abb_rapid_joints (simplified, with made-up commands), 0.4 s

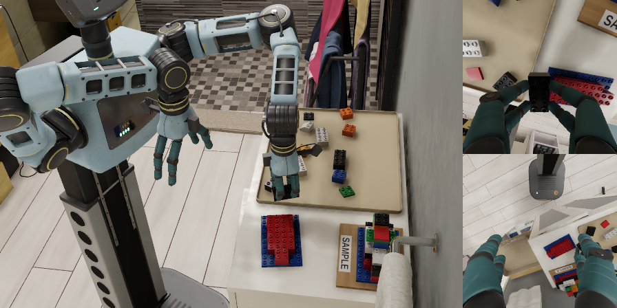R joints 157 29 -123 117 -36 77 153, 339 -85 285, 0 0 -100, 0 100 0, 112, tips 19 -66 131, 19 66 131, -19 66 131, -19 -66 131. L joints 102 33 -109 100 -82 78 15, 467 113 84, -1 2 -100, 66 -75 -2, 24, tips 19 19 130, 19 -21 131, -19 -21 130, -19 20 130. Torso joints 796. Base. Camera 984 -759 1062, -47 61 -64, 83 55 -8
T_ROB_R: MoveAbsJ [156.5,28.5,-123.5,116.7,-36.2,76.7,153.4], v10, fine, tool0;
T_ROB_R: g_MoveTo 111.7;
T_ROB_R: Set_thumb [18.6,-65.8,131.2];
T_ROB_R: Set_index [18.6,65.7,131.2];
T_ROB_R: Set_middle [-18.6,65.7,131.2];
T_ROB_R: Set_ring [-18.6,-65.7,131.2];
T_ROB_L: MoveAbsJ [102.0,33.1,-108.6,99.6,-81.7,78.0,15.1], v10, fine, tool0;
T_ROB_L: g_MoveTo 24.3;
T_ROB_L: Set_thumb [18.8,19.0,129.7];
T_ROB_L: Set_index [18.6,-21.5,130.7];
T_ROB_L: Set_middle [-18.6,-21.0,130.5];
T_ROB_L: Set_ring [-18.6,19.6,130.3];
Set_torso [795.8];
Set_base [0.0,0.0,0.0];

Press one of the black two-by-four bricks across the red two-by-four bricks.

T_ROB_R: MoveAbsJ [156.5,28.5,-123.4,116.7,-36.2,76.6,153.4], v10, fine, tool0;
T_ROB_L: MoveAbsJ [98.3,23.7,-107.6,92.2,-82.9,76.4,7.4], v150, fine, tool0;
T_ROB_L: g_MoveTo 9.3;
T_ROB_L: Set_thumb [18.6,-9.6,114.6];
T_ROB_L: Set_index [18.6,23.5,99.7];
T_ROB_L: Set_middle [-18.6,23.0,100.5];
T_ROB_L: Set_ring [-18.6,-23.3,101.3];
